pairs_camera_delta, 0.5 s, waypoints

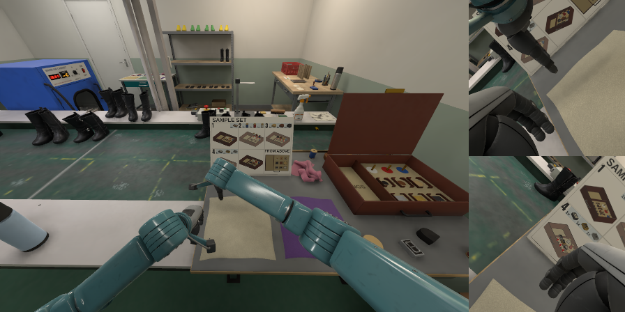R -51 140 624, 0 80 61, 0 -61 80, 45, tips 15 17 124, 21 77 125, 4 77 125. L -118 239 498, 0 79 61, 0 61 -79, 46, tips 15 -17 124, 21 -77 125, 4 -78 125. Base. Head 0 37. Camera 580, 0 -80 -60

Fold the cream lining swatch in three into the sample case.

R: position x=-42 y=+28 z=+22 rotation rx=+0.1 ry=-0.2 rz=+0.1 grip=-5 thumb thumb_x=+0 thumb_y=+3 thumb_z=+0 index index_x=+0 index_y=-2 index_z=+0 middle middle_x=+0 middle_y=-2 middle_z=+0 | L: position x=+9 y=+35 z=+10 rotation rx=+0.0 ry=+0.0 rz=-0.1 grip=-10 thumb thumb_x=+0 thumb_y=-8 thumb_z=+0 index index_x=+0 index_y=+6 index_z=+0 middle middle_x=+0 middle_y=+4 middle_z=+0 | base forward=+0 left=+0 turn_left=+0.0 | head pan=+0.1 tilt=+0.0
